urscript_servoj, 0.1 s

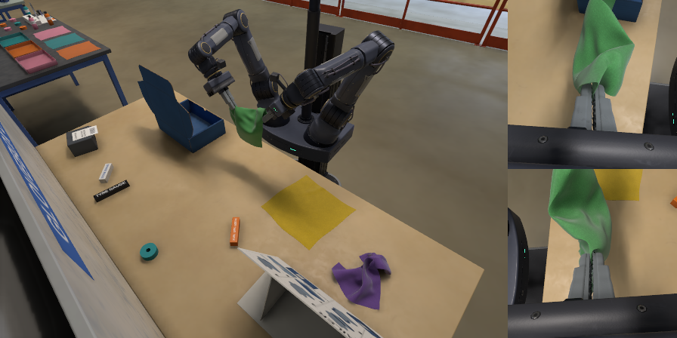R joints -20 13 -3 83 19 78 -77, 434 -57 1079, 0 63 -78, 100 0 0, 2. L joints 5 5 17 93 19 71 -81, 423 97 1075, 14 -66 -74, -99 -9 -10, 2. Torso joints 390. Base. Camera 1095 649 1675, -52 -49 -70, -64 77 -6
servoj([-0.3408, 0.2342, -0.0604, 1.4532, 0.3327, 1.3677, -1.3438]) # right
rq_move(250) # right
servoj([0.0815, 0.0850, 0.2938, 1.6189, 0.3297, 1.2363, -1.4187]) # left
rq_move(251) # left
set_torso([0.390])
set_base([0.000, 0.000, 0.0000])

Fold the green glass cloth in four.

servoj([-0.2996, 0.2238, -0.0559, 1.5208, 0.4234, 1.3171, -1.4162]) # right
rq_move(255) # right
servoj([0.0179, 0.0768, 0.3223, 1.5352, 0.1689, 1.2951, -1.2857]) # left
rq_move(255) # left
